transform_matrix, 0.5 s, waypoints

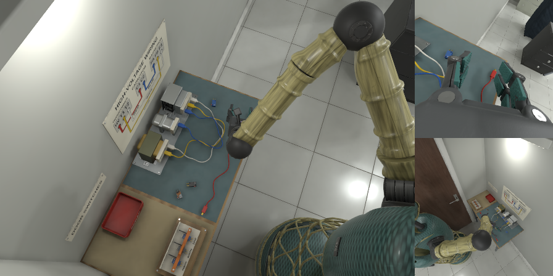R 633 -366 95, 17 -80 -58, -98 -20 -1, 60. Camera 594 211 1229, 10 -36 -93, -94 -35 3
matrix: 0.112 -0.980 0.166 0.633 -0.572 -0.200 -0.796 -0.366 0.813 -0.006 -0.583 0.095; gripper: 0.060

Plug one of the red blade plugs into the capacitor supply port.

matrix: -0.044 -0.996 -0.076 0.599 -0.538 0.087 -0.839 -0.385 0.842 0.004 -0.539 0.064
